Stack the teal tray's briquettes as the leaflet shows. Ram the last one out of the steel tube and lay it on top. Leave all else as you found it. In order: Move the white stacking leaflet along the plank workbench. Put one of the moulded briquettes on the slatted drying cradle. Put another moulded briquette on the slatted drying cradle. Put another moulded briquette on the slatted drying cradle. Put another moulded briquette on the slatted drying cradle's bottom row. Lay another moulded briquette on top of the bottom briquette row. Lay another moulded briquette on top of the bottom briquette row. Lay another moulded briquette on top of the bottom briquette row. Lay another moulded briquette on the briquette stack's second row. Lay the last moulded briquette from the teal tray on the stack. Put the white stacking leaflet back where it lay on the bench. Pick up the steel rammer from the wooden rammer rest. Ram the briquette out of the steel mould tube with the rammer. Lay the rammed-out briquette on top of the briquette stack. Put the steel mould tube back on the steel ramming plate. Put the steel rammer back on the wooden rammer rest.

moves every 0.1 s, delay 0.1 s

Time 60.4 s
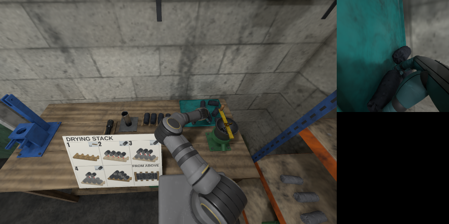C550 R573682396559581502497500600081t510486601i518588604m504583604e503604318 E497550

Rt501513503i501506497m500488501
Rt502517503m499488501
Rt503521502
Rt505524502m500486500
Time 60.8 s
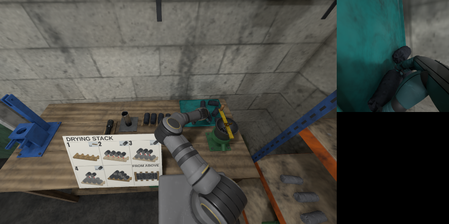C550 R573681396559581502497500600081t512492603i519592603m503583605e503604318 E497550

Rt506526501i500504498
hold
hold
hold
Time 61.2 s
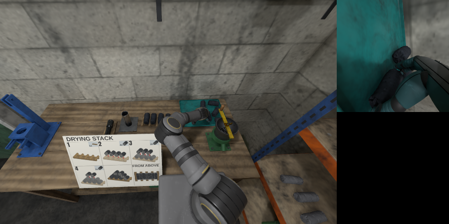C550 R573681396559581501497500600081t514496604i519595602m502587605e503604318 E497550

R500489501501500502500
R498476501501500504500e501478497
R493463501501500510500
R485456499500500516500
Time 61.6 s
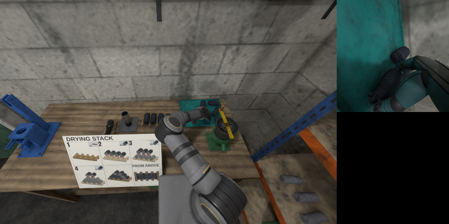C550 R573677395557582502497500600081t519498604i519596601m502588605e504598317 E497550

R474458498500500521500
R463464497499500523500e515447486
R451474496499500524500i500497501
R442483496499501524500
